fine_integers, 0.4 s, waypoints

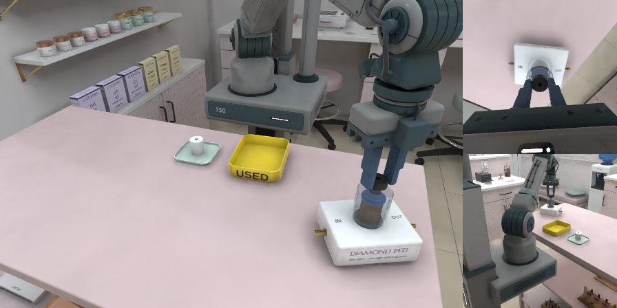R 582 404 140, 1 0 -100, -61 79 0, 29. Base. Camera 1031 366 445, -76 -36 -54, -40 92 -4
58212,40372,14042,-10103,29672,7,2853,0,0,0

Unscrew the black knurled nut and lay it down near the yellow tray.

57883,40540,14120,-22212,22133,36,10,-4,0,2
